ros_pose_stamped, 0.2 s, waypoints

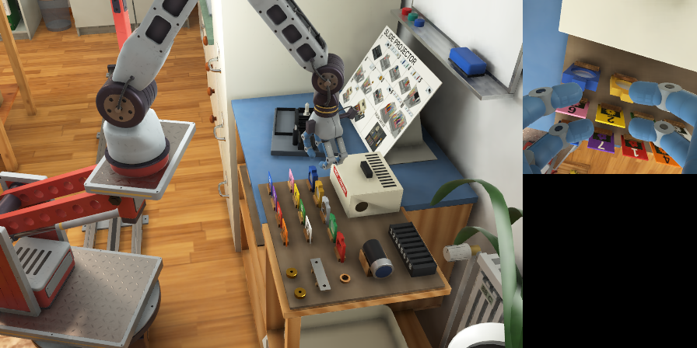R 784 27 127, 1 1 -100, 61 -80 0, 37, tips 18 -30 131, 18 24 130, -18 24 131, -18 -23 131. Base. Camera 821 -1080 924, -14 78 -61, 99 17 -1
pose: {position: {x: 0.7836, y: 0.0269, z: 0.1269}, orientation: {x: -0.948, y: -0.319, z: -0.007, w: 0.004}}
gripper: {position: 0.0373}
thumb: {thumb_x: 0.0184, thumb_y: -0.0298, thumb_z: 0.1313}
index: {index_x: 0.0184, index_y: 0.0235, index_z: 0.1304}
middle: {middle_x: -0.0184, middle_y: 0.0244, middle_z: 0.1306}
ring: {ring_x: -0.0184, ring_y: -0.0229, ring_z: 0.1307}
base: {forward: 0.0000, left: 0.0000, turn_left: 0.000}

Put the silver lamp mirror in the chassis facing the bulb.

pose: {position: {x: 0.7840, y: -0.0340, z: 0.1269}, orientation: {x: -0.973, y: -0.231, z: -0.002, w: 0.001}}
gripper: {position: 0.0296}
thumb: {thumb_x: 0.0184, thumb_y: -0.0238, thumb_z: 0.1303}
index: {index_x: 0.0184, index_y: 0.0217, index_z: 0.1306}
middle: {middle_x: -0.0184, middle_y: 0.0212, middle_z: 0.1307}
ring: {ring_x: -0.0184, ring_y: -0.0212, ring_z: 0.1307}
base: {forward: 0.0000, left: 0.0000, turn_left: 0.001}
